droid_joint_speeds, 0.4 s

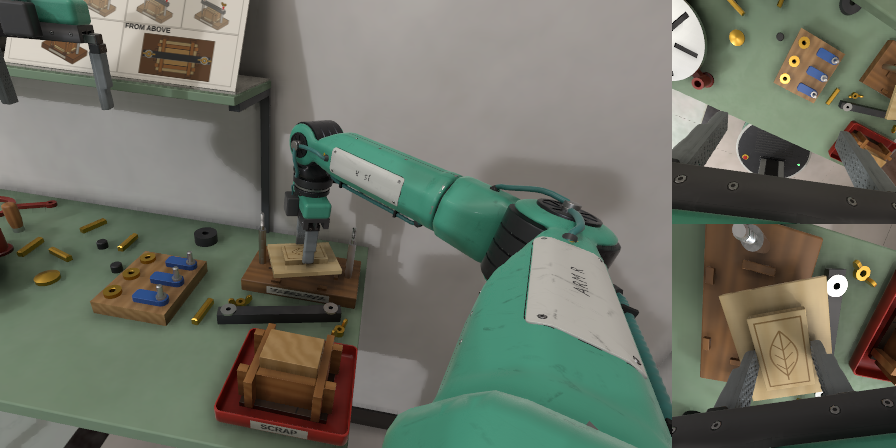R joints 79 45 -79 81 -96 91 118, 679 -311 118, -2 5 -100, -99 -12 1, 53. L joints 115 13 -100 64 113 -96 51, 683 46 374, 0 0 -100, 0 -100 0, 110. Torso joints 594. Camera 119 -240 503, 84 -19 -50, -17 -98 10

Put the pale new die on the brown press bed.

[-0.01, -0.23, -0.06, -0.51, -0.01, -0.06, 0.60, 0.61, 0.01, 0.00, 0.00, -0.01, 0.00, -0.01, 0.00, 0.00, -0.006]
